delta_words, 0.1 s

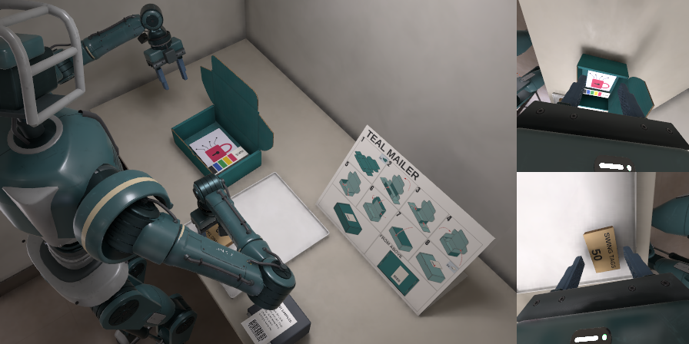R -136 1180 652, 1 100 -1, -79 0 -61, 72. L -276 1039 1105, 19 95 -24, 78 0 63, 58. Base. Camera 1234, -1 81 59, 100 2 0

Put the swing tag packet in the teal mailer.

R down 1 away 1 tipaway 0 L right 0 tipaway 0 B500500500
